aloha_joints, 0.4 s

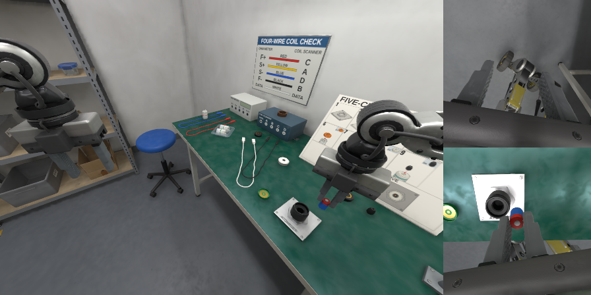R joints 96 59 -93 121 -86 91 -81, 373 -225 131, 0 0 -100, -61 -79 0, 16. L joints 120 79 -101 122 -75 103 -111, 332 332 211, -1 0 -100, 43 -91 0, 57. Torso joints 362. Base. Head 7 37. Camera 127 10 450, 80 10 -60, 12 -99 0
[2.102, 1.383, -1.766, 2.121, -1.308, 1.799, -1.943, 0.52, 1.684, 1.034, -1.618, 2.106, -1.492, 1.585, -1.417, 0.15, 0.362, 0.000, 0.000, 0.000, 0.119, 0.639]

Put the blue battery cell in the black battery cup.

[2.102, 1.383, -1.766, 2.121, -1.308, 1.800, -1.943, 0.52, 1.649, 0.971, -1.633, 2.071, -1.528, 1.553, -1.390, 0.00, 0.362, 0.000, 0.000, 0.000, 0.119, 0.639]
